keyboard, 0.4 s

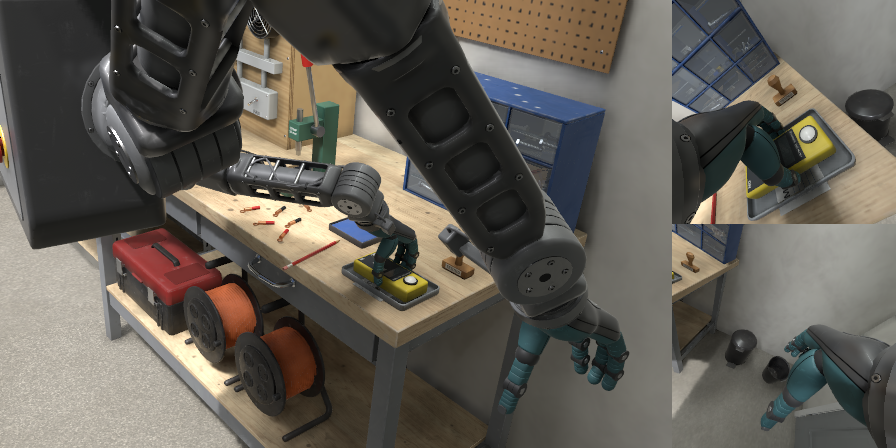R 249 437 533, 0 100 0, 85 0 53, 96, tips 15 -12 123, 21 106 124, 4 106 125, -13 107 122. L 155 654 1098, 0 100 0, -76 0 -65, 59, tips 15 -10 125, 20 -83 125, 4 -84 125, -12 -83 121. Base. Camera 681, 3 45 89, 100 -7 0

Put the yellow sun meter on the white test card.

L> r16 z8 thumb 0 27 2 index 0 -17 1 middle 0 -10 1 ring 0 -9 0
